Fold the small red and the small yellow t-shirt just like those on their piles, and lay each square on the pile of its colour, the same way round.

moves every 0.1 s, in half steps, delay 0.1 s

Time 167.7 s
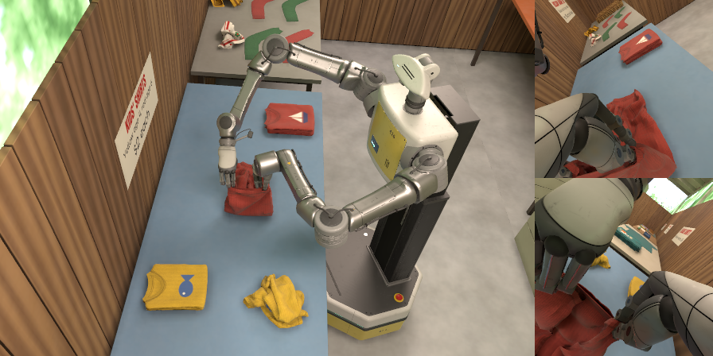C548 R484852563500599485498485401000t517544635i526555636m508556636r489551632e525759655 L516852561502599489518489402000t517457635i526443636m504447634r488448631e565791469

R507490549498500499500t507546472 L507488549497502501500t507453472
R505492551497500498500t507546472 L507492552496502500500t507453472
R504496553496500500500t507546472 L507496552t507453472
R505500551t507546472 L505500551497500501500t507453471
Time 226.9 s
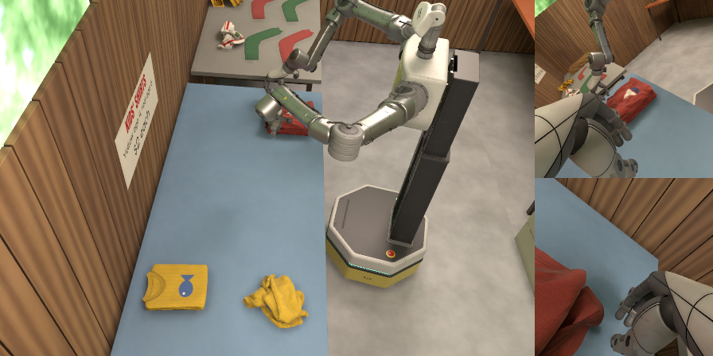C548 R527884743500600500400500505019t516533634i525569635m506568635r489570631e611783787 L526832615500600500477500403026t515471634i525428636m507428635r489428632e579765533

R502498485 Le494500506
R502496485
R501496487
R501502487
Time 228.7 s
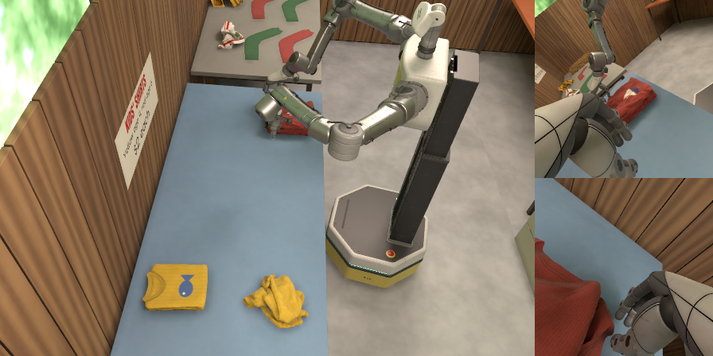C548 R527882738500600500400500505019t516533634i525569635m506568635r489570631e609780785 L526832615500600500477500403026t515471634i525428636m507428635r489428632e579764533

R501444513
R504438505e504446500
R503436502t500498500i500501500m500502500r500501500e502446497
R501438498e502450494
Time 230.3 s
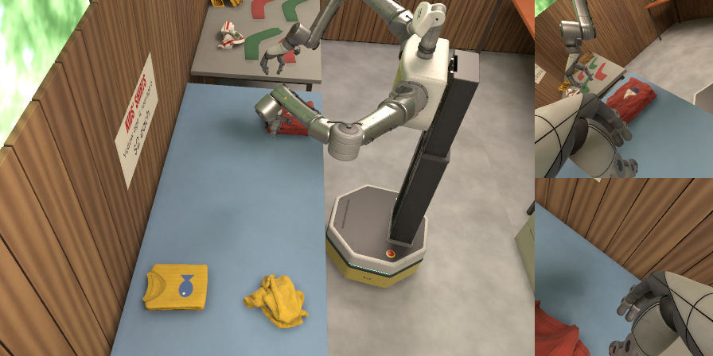C548 R524841730500600500400500505038t514523634i525578635m506578635r488579631e611748780 L526832615500600500477500403026t515471634i525428636m507428635r489428632e579764533

hold
hold
B501504503
B504512511
B508523521
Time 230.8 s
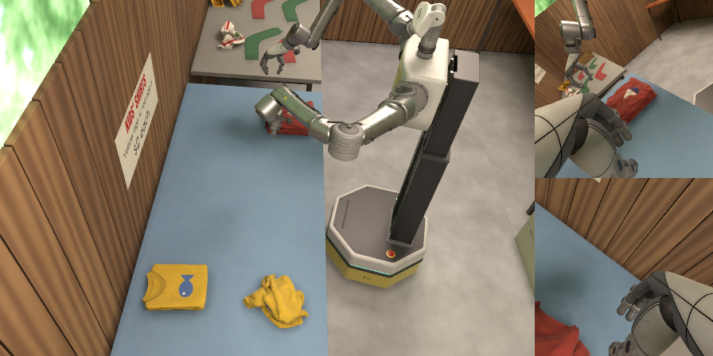C548 R524842730500600500400500505039t514523634i525578635m506579635r488579632e610748779 L526832614500600500478500403026t515471634i525428636m507428635r489428632e580764532

B511533530
B513542537
R501498491 B514550544
B516556549
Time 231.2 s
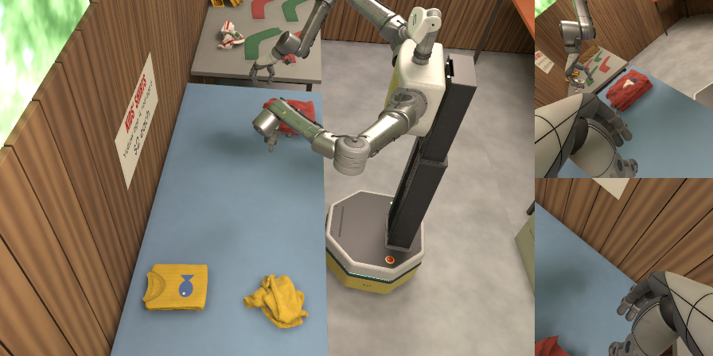C548 R507842698500600500400500494039t514523634i525578635m506579635r488579632e585749752 L521832584500600500488500401026t515471634i525428636m507428635r489428632e584764503

B517560553
B518562556
L503498499 B518563557
B517562556
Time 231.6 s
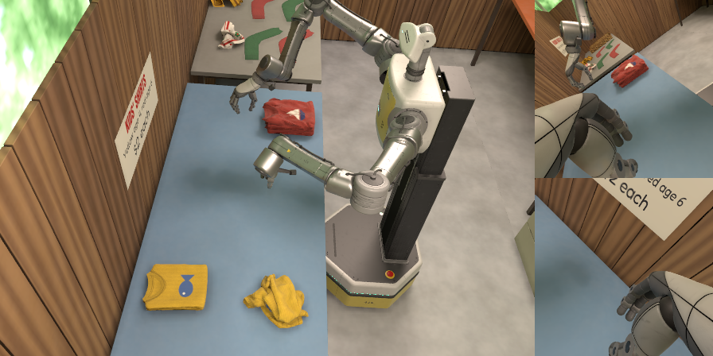C548 R489842645500600500402500478039t514523634i525578635m506579635r488579632e556748710 L521832534500600500504500400026t515471634i525428636m507428635r489428632e597764464

B517560553
B516555549
B514548544
B512540537
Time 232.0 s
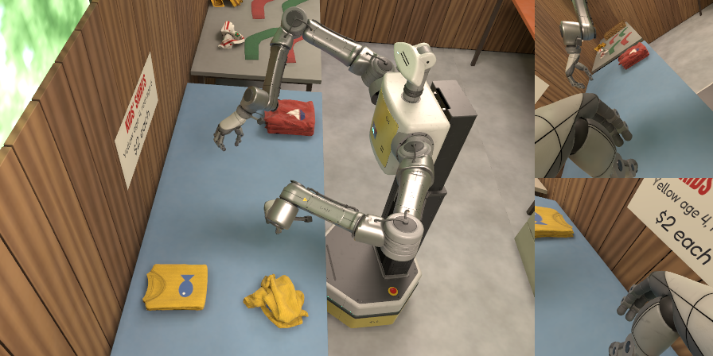C548 R479842591500600500407500463039t514523634i525578635m506579635r488579632e536748669 L529832486500600501520501402026t515471634i525428636m507428635r489428632e614764432

B510532528
B507522520
B504511511
hold
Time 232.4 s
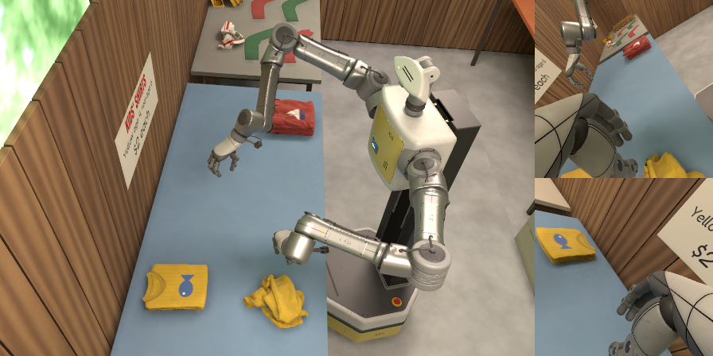C548 R478842564500600500410500456039t514523634i525578635m506579635r488579632e529748650 L536832464500600501528501404026t515471634i525428636m507428635r489428632e623764419

hold
hold
hold
hold
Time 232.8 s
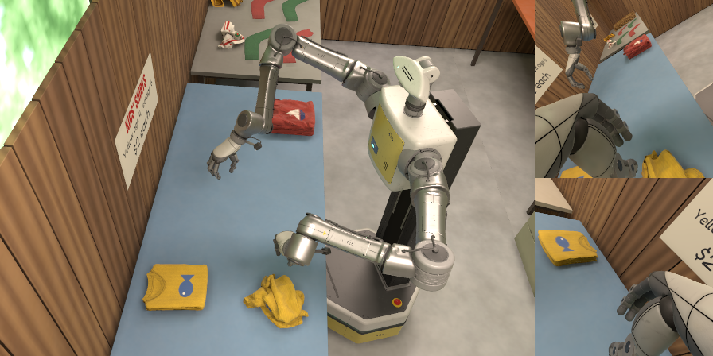C548 R478842565500600500410500456039t514523634i525578635m506579635r488579632e529749650 L536831465500600500528500404026t515471634i525428636m507428635r489428632e623764419

hold
hold
hold
L501498506500496500500r500499500
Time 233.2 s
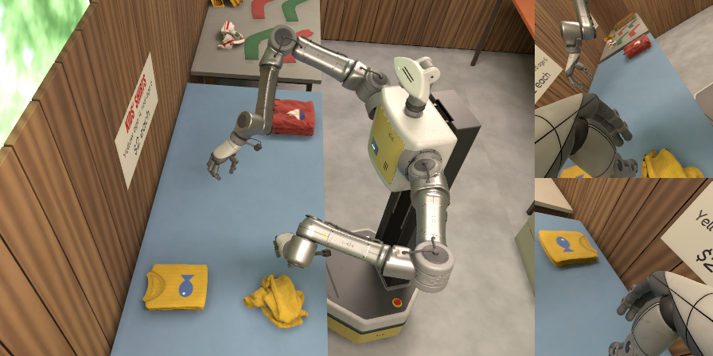C548 R478842564500600500410500456039t514523634i525578635m506579635r488579632e529748650 L536832464500600501528500404026t515471634i525428636m507428635r489428632e623764419

L503500507500490500500t500501500i500499500m500499500
L505502508500484500500
L504504509500480500500t500502500i500498500m500498500r500498500
L504510512499476502500
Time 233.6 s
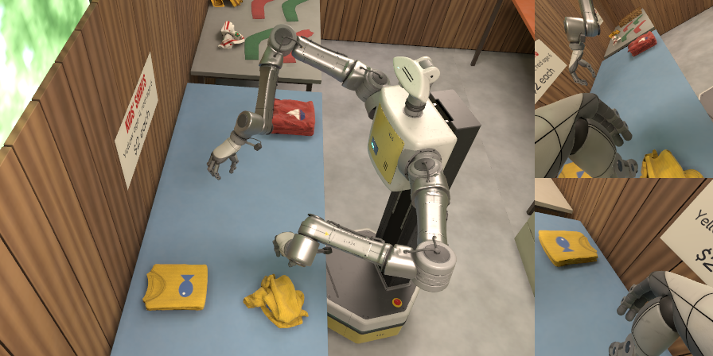C548 R478842564500600500410500456039t514523634i525578635m506579635r488579632e529748650 L536832465500600500537500407028t515472634i525428636m507427635r489427632e625764418

L503514514499472502500i500498500m500498500
L505518515500470500500t500501500i500498500r500498500
L505520515500468500500t500501500
L505524515499468502500t500502500i500498500m500498500
